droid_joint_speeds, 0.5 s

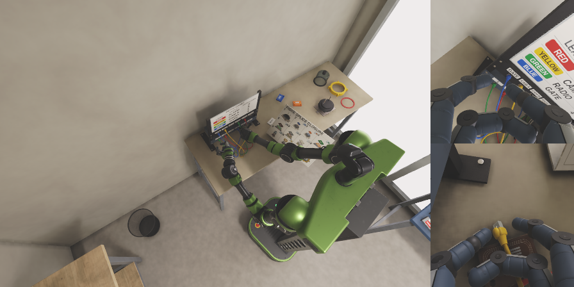R joints -9 32 47 140 52 14, 679 -255 870, -10 -55 -83, -99 1 12, 5, tips 0 -22 145, 12 21 146, -12 -22 98. L joints -3 5 115 -123 52 -87, 660 95 1151, 81 -21 -55, 14 -83 53, 0, tips 0 13 146, 12 -21 146, -12 22 97. Torso joints 728. Base. Camera 146 537 2552, 35 -27 -89, -68 -73 -5

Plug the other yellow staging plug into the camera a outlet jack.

[0.00, 0.00, 0.00, 0.00, 0.00, 0.00, 1.00, 0.000, 0.041, -0.001, 0.000, -0.013, 0.000, 0.000, 0.000, 0.000, 0.00, 0.00, 0.00, 0.00, 0.00, 0.00, 1.00, 0.000, 0.000, 0.000, 0.000, 0.000, 0.000, 0.000, 0.000, 0.000, 0.000, 0.000, 0.000, 0.000]
